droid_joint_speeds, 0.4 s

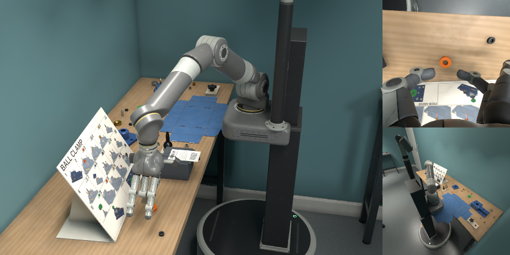R joints -66 48 3 66 -25 78 -43, 318 639 62, 0 0 -100, -1 100 0, 46, tips 0 -36 158, 30 125 157, 0 34 160, -30 125 157. Torso joints 666. Base. Camera -110 1823 953, 21 -87 -45, -97 -23 -1

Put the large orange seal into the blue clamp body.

[0.01, 0.06, 0.01, 0.05, 0.03, -0.14, 0.05, 0.69, 0.000, 0.000, 0.000, 0.000, 0.000, 0.000, 0.000, 0.000, 0.000, 0.000, 0.000, 0.000, 0.000, 0.000, 0.000, 0.000]
